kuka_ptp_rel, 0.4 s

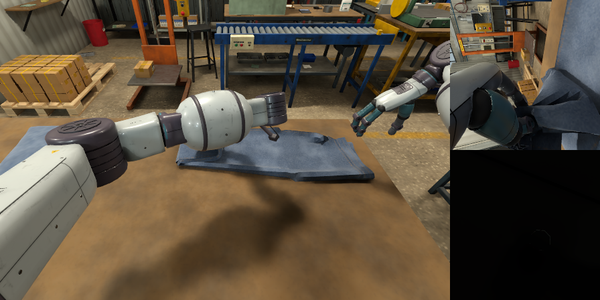R joints 85 44 -25 56 85 -108 -86, 790 -502 151, -1 0 -100, -1 100 0, 90, tips 21 3 153, 30 113 155, 6 113 155. L joints 101 11 -86 78 13 -111 35, 849 46 129, 0 84 -55, -100 0 0, 0, tips 27 -58 150, 30 -85 153, 5 -73 156. Torso joints 433. Base. Head 0 43. Camera 221 1 592, 73 0 -68, 0 -100 0

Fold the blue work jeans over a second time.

R: PTP_REL {A1 -0.06, A2 0.04, A3 0.04, A4 0.25, A5 0.04, A6 0.00, A7 0.17}
R: GRIP(89.8)
L: PTP_REL {A1 -1.71, A2 -1.23, A3 -1.88, A4 -2.49, A5 -0.38, A6 1.90, A7 2.35}
L: GRIP(0.0)
